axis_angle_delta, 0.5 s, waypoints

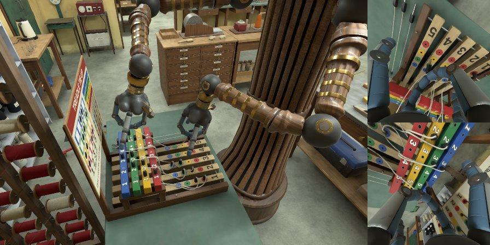R 805 -203 269, 27 -17 -95, 71 -63 31, 0, tips 0 -7 165, 115 0 177, 0 8 165, -130 0 171. L 567 -82 157, 27 -17 -95, -71 63 -31, 0, tips 0 7 164, 115 0 177, 0 -8 163, -116 0 177. Base. Camera 1078 470 853, -51 -58 -63, -75 66 -1

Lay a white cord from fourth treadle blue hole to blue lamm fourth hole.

right position: 3.4 -0.1 -2.0; rotation: -0.30 -0.11 0.95 13.7; thumb: 0.0 1.5 -1.4; index: 0.1 0.0 0.0; middle: 0.1 -2.2 -1.9; ring: 0.0 0.0 0.0
left position: 8.1 -2.6 -2.8; rotation: -0.29 -0.10 0.95 13.9; thumb: 0.0 -1.4 -1.2; index: 0.0 0.0 0.0; middle: -0.1 2.0 -1.7; ring: -0.1 0.0 0.0
base: 0.0 0.0 0.0
